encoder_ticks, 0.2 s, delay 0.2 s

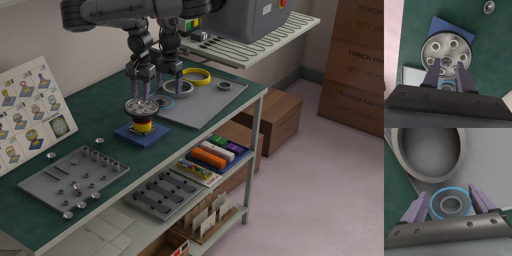R joints 76 26 -125 90 -49 -12 65, 410 -167 66, -1 0 -100, -100 2 1, 84. L joints 75 27 -109 113 -71 -22 95, 338 103 167, 1 0 -100, 98 19 1, 33. Torso joints 591. Base. Camera -791 1467 1125, 47 -71 -53, -82 -57 4
2914,2341,622,3076,1495,1909,2791,84,2906,2358,810,3332,1242,1797,3127,33,591,0,0,2048

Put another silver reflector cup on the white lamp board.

2913,2340,622,3075,1495,1909,2791,84,2923,2481,781,3303,1307,1822,2966,43,592,0,0,2048
